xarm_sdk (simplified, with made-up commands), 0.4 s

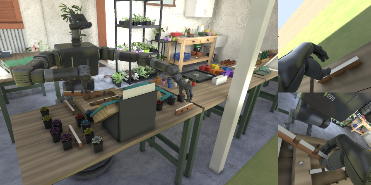R 311 -58 120, -13 7 -99, -86 48 15, 9, tips 16 35 124, 24 59 125, 7 58 125, -10 42 56, -22 42 51. L 737 469 90, 24 1 -97, -97 -3 -24, 25, tips 15 -27 124, 24 -66 125, 7 -67 126, -10 -40 66, -21 -39 59. Base. Camera 1403 -457 627, -72 56 -41, 60 80 3
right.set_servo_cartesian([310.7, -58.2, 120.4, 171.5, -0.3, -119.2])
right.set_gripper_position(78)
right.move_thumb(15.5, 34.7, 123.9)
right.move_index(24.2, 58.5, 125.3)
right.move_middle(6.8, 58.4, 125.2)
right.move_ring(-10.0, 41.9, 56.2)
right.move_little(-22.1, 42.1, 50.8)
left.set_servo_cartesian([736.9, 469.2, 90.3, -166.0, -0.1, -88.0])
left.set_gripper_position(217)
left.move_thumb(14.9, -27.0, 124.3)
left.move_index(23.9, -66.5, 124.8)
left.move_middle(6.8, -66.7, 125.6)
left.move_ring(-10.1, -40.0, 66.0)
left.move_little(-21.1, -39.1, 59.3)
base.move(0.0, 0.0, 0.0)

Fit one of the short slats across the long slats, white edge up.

right.set_servo_cartesian([287.3, 39.3, 118.7, 168.1, -0.2, -102.1])
right.set_gripper_position(0)
right.move_thumb(16.5, 52.0, 117.7)
right.move_index(22.5, 49.7, 122.3)
right.move_middle(5.4, 49.7, 121.2)
right.move_ring(-10.5, 41.4, 57.0)
right.move_little(-21.4, 41.3, 51.1)
left.set_servo_cartesian([736.8, 469.6, 89.9, -166.0, -0.1, -88.0])
left.set_gripper_position(218)
left.move_thumb(14.7, -26.9, 124.3)
left.move_middle(6.1, -66.1, 125.4)
left.move_ring(-10.2, -40.2, 65.7)
left.move_little(-20.5, -38.7, 58.9)
